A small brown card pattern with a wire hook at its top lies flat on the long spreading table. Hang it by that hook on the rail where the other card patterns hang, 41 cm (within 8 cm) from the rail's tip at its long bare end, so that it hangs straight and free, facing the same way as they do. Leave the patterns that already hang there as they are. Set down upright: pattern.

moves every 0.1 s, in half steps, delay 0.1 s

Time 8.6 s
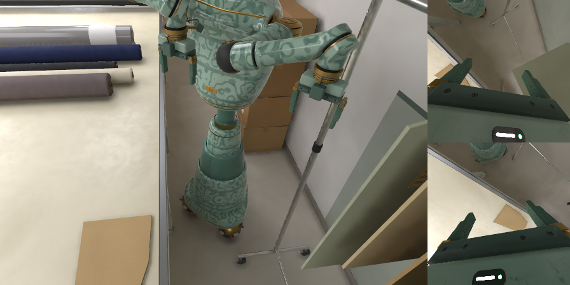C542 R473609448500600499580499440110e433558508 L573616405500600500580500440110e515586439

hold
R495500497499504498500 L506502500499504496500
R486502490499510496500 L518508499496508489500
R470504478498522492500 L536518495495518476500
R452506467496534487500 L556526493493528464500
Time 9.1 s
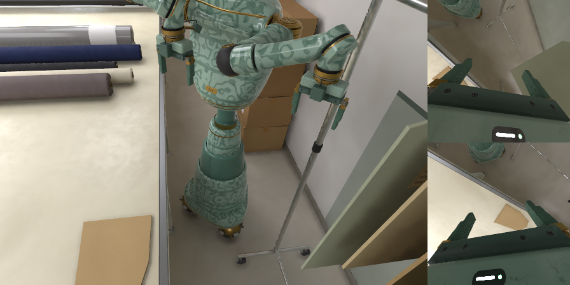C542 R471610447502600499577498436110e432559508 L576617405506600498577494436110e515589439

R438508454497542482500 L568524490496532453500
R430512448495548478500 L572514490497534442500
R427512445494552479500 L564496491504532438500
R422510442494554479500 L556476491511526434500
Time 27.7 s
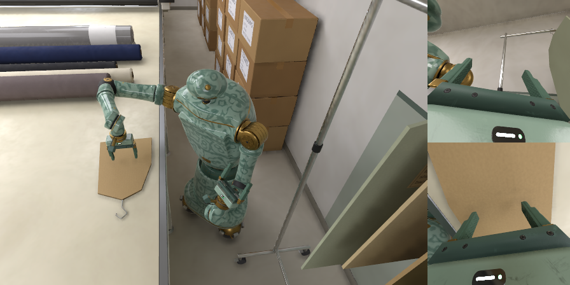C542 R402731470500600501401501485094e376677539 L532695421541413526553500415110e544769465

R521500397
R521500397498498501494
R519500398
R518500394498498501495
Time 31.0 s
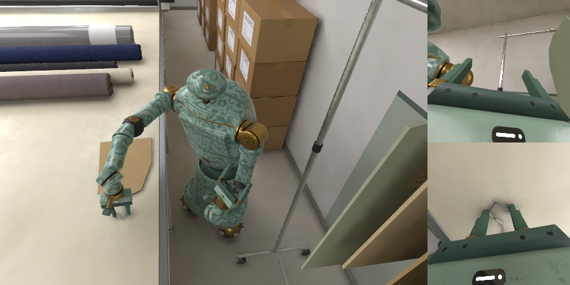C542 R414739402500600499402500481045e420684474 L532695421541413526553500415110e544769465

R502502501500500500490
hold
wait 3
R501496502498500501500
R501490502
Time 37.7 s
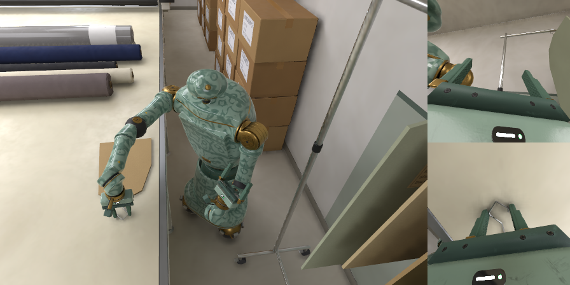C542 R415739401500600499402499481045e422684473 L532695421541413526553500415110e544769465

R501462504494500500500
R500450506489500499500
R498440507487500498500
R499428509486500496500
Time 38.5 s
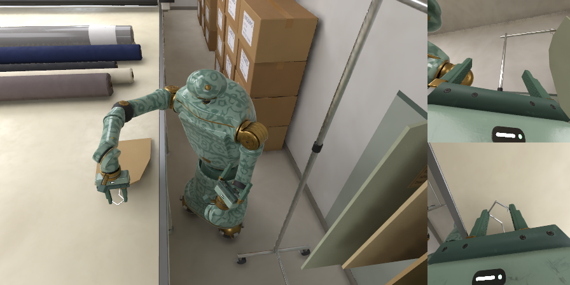C542 R415716403503598482402499481045e407671485 L532695421541413526553500415110e544769465

R498390520473498494500
R497390524470500492500
R496390526470500492500
R494388529469500493500
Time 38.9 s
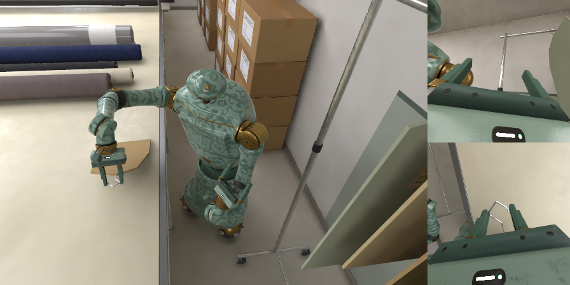C542 R414694407507592462402499481045e399663497 L532695421541413526553500415110e544769465

R495388531469498493500
R495390533467498493500
R494394535466500492500
R493396540464500492500
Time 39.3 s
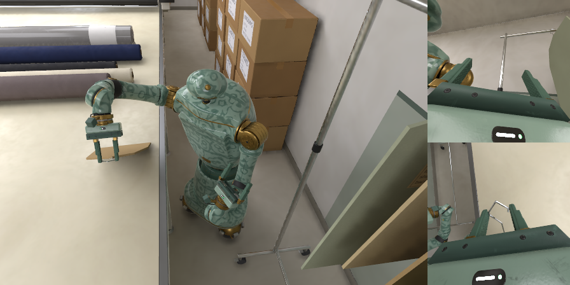C542 R413670414511580441402500480045e392658509 L532695421541413526553500415110e544769465

R494398542464500492500
R493402544462498493500
R493406544462498493500
R491412547462500493500
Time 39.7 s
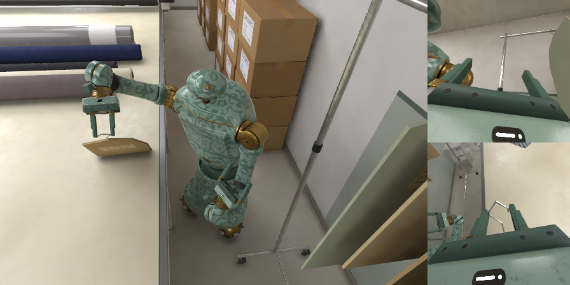C542 R411649422515561422402500481045e386658521 L532695421541413526553500415110e544769465

R491418547462500493500
R492424549462500493500
R492432549462500493500
R497440545462498493500 L499502498
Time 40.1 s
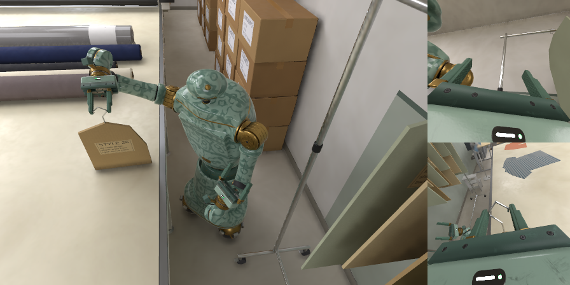C542 R409632432518536408402500481045e382662531 L532695421541413526553500415110e544769465

R506444540465498494500 L496504493
R521450529471496494500 L490508488
R537454520477496494500 L486510483500498500500
R559454507484494496500 L480516477
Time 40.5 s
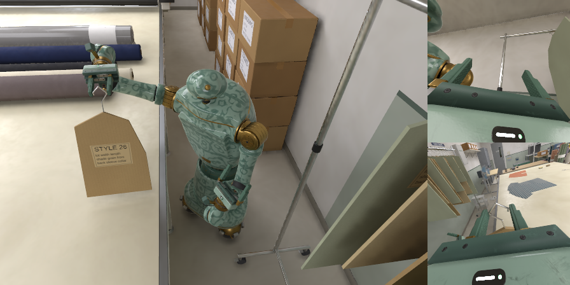C542 R410620440520511403402500480045e379667537 L531696420541413526553500415110e543769464

R576454496489492499500 L476518470
R590452485491492499500 L473520466500498500500
R599452480494490500500 L473522466
R604452479496490499500 L473522466500498500500
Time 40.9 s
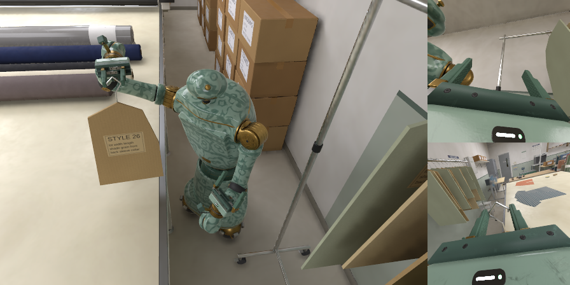C542 R425611440525503403403500475044e381662531 L526700413541413527555500416110e538768459

R604452479496490499500 L474520468
R602452479496490499500 L477516473
R602452479496490501500 L483512480
R602454479498490501500 L490508486500498500500
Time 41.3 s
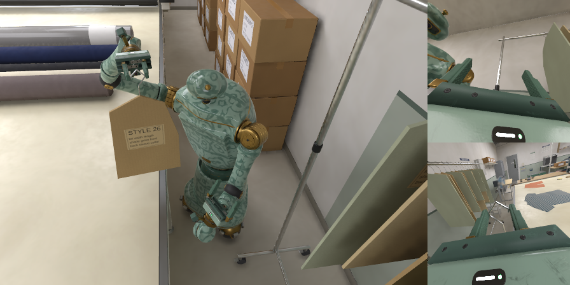C542 R446601435533500405405501467045e390652519 L520705407540413527555500417110e533765454

R604458479498490501500 L493504492
R602462479496490499500
R602466479496490499500
R602472479496492499500
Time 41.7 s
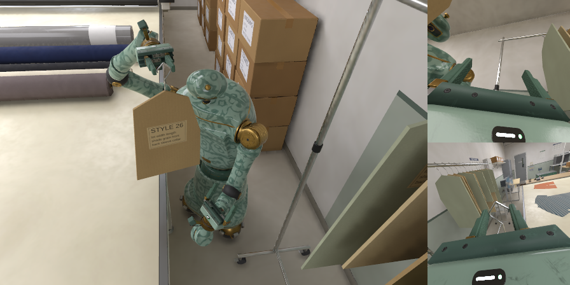C542 R468592429540499408408501460045e403642509 L518706404540413527556500417110e531764452

R602480479496492501500
R602484479496490501500
R600486480498490499500
R601488482498490499500
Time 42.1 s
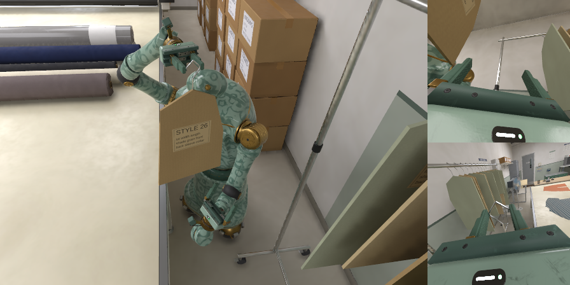C542 R490588424546498411411500454045e418637501 L518706404540413527556500417110e531764452

R601488482496490499500
R597488481496490499500
R588490481498492501500
R575492485498494501500
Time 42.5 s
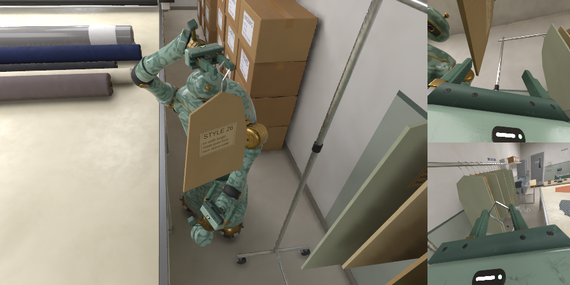C542 R511585419552496415415500448045e435634494 L518706404540413527556500417110e531764452

R558492491498494499500
R538494495
R524496497498498501500
R513496500
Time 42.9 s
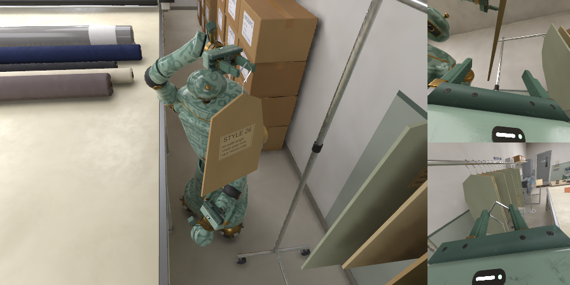C542 R524585416556495417417501444045e447634492 L518706404540413527556500417110e531765452

hold
hold
hold
hold
L496490501498500501500
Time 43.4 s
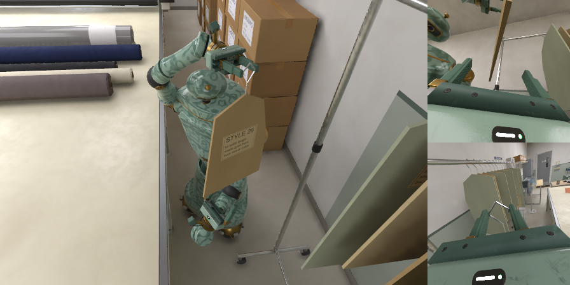C542 R525584416556495417417500444045e449634492 L518706404540412527556500417110e531765452

L492480500496500501489
L485466500494500502500
L481452500494500502481
L484444501494500502500
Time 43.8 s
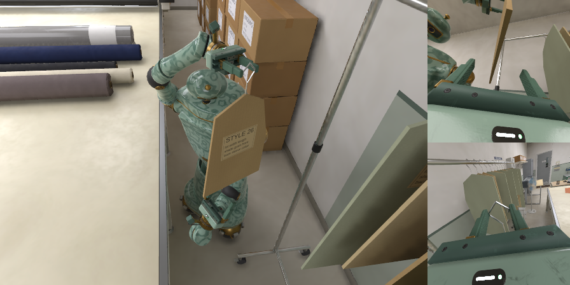C542 R525584416556495417417500444045e449634492 L516702404541413529556498417099e529763450

L489442504496500501478
L495442506
L499448504499500498491
L501462504
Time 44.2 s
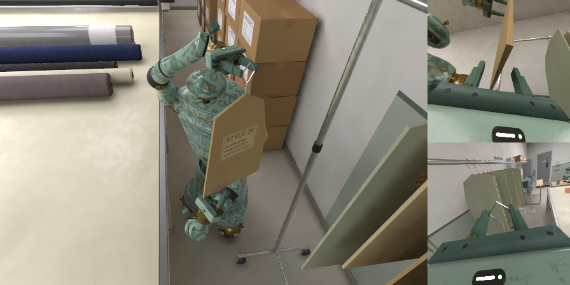C542 R525584416556495417417500444045e449634492 L514690404542415532556497417058e526761445

L501474502
L501486502
hold
hold
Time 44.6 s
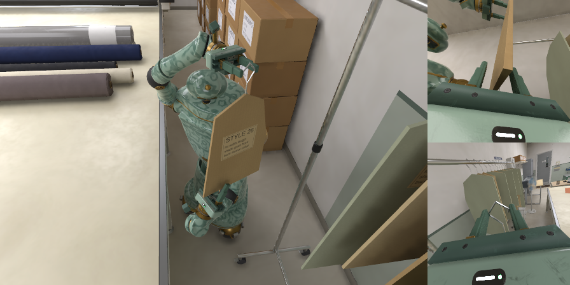C542 R525584416556495417417500444045e449634492 L514684405541415532556496417049e526760444

L501500502500500500460
L501500502500500500460
L501498502500500500460
hold
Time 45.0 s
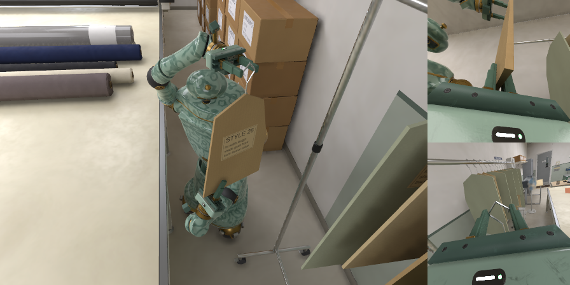C542 R525584416556495417417500444045e449634492 L514684405541415532556496417008e526760444

hold
hold
R502498501500500500537
hold
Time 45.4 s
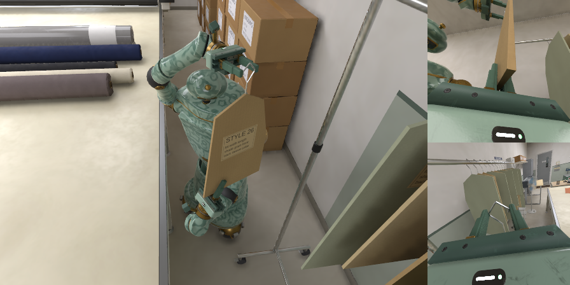C542 R525584416556495417417500444045e449634492 L514684405542415531556497417008e526760444

hold
R501500502 L500498500
hold
hold
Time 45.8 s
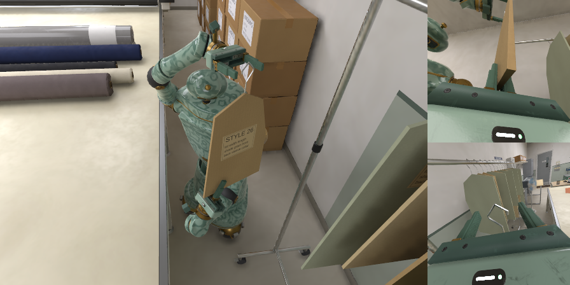C542 R525584416556495417417500444082e449634492 L514685405541415532556496417008e526760444

R501498502500500500503
R499498504498500499500 L505496496
R498496507495500497508 L512496486
R495494510494500495500 L521494473
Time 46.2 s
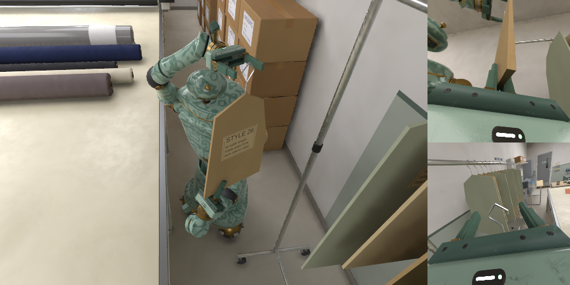C542 R525584416556494417417500444092e449634492 L514684404541415532556496417008e526760443

R495492512492500494509 L531492463502502499500
R492490515489500493500 L547486461502504499500
R489488518487500491507 L562480462502506499500
R491488517488500493500 L575468471502508501500
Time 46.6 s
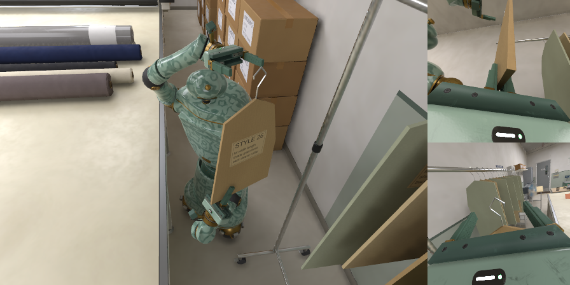C542 R523582418555486418417500444108e444635492 L522683396542415531554497416008e529759438

R494490514490500495500 L586462480502512501500
R497494511494498495500 L591458485501514502500
R499496509497498497500 L594458486501514502500
R497496505497500497500 L596456487502514501500
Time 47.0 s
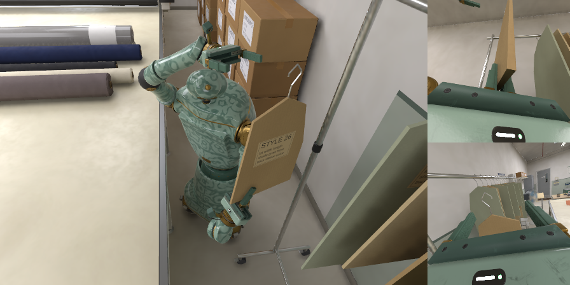C542 R522581421555479419417500444108e440636491 L540675391546415525547499412008e539759434

L595456488502516499500
L595456488502514499500
L595456488502514501500
L594458486502514501500
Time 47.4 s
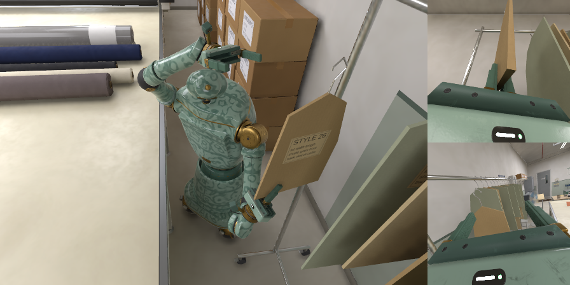C542 R522581421555477419417500444108e439636491 L560667387550415517537503407008e551758431

L592460486500514500500
L589464483500512500500
L586470482502512499500
L581478479502512499500
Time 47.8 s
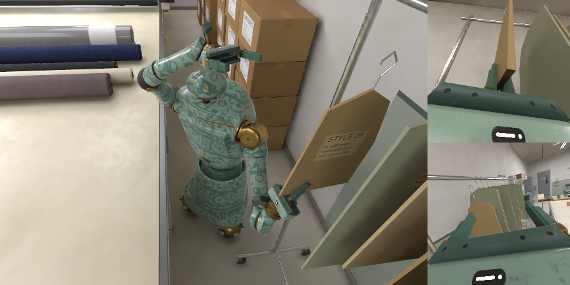C542 R522581421555477420417500444108e439636491 L579659383553416511527504404008e563755429

L576484477499510498500
L570488476500508500500
L561490479502506499500
L544492487502506499500
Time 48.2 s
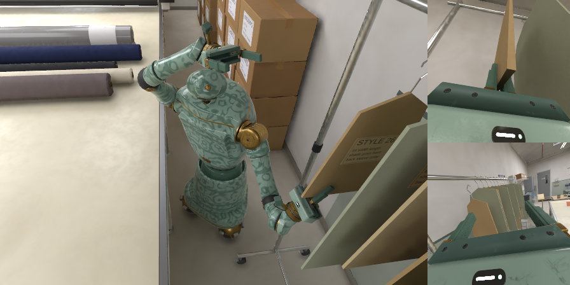C542 R522581421555477419417500444108e439636491 L595657378554416506520505402008e574751428

L527494492
L512496498
L504496501
hold
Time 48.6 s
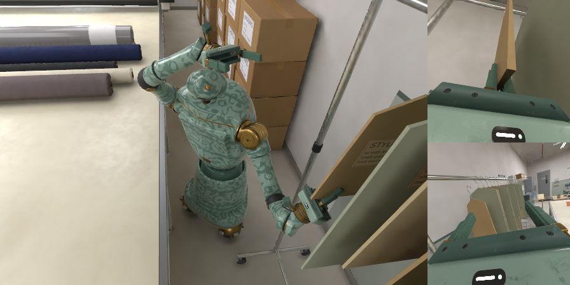C542 R522581421555477419417500444108e439636491 L600656376554416505518506402008e578749428

L501496502499500498500
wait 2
L510496499501500498500
L522494495501502498500
L538488493
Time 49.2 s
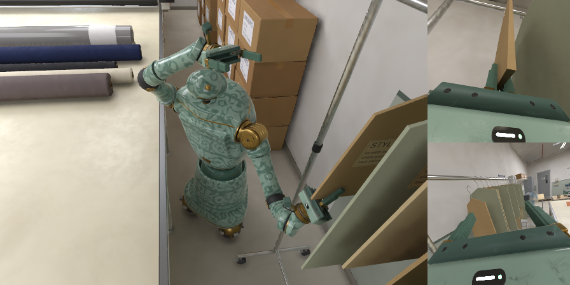C542 R522581421555477419417500444108e440636491 L601656375553416505518506402008e579749428

L550480491500502500500
L551466495501504504500
L544450499501504504500
L530438503499502502500
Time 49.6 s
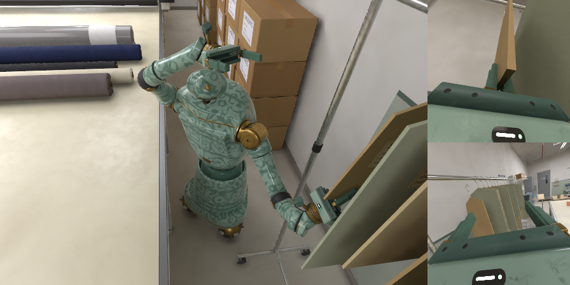C542 R522581421555477419417500444108e439636491 L610653373555416502515507401008e584745427

L518432505
L507428504
L499428504
L489438504501502496500
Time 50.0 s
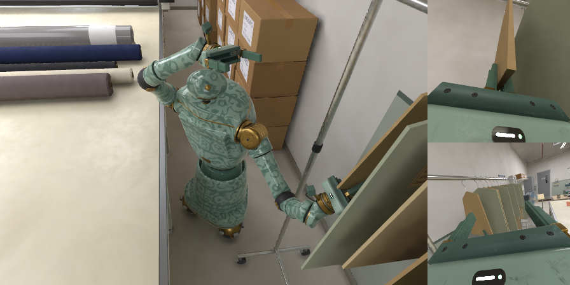C542 R522581421555477419417500444108e439636491 L615640373556417502514508401008e586738421

L482452501500502494500
L477472499
L476490497499500496500
L479506498501500496500
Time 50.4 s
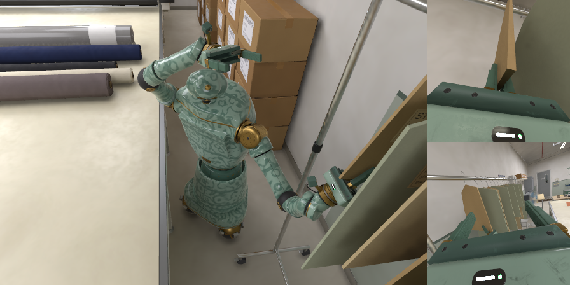C542 R522581421555477419417500444108e439636491 L612630373555416501514507401008e586732417

L485514500500500494500
L491518499
L491520499500500494500
L493520498
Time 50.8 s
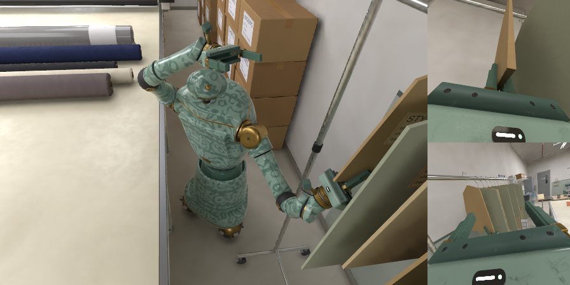C542 R522581421555477419417500444108e440636491 L609633372553415502514507401008e585734418

L496518499501500496500
L500516500501500496500
L504512501501500496500
L507508502
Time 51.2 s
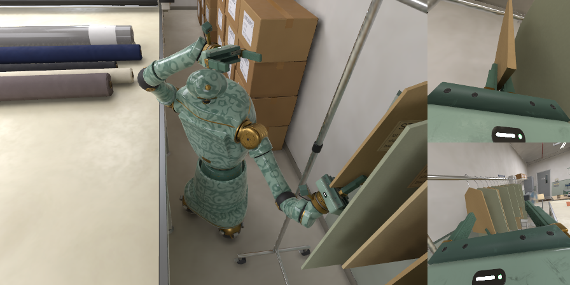C542 R522581421555477419417500444108e439636491 L608638372551414501514507401008e586737420

L509506503
L507504504499500498500
L505502503
hold
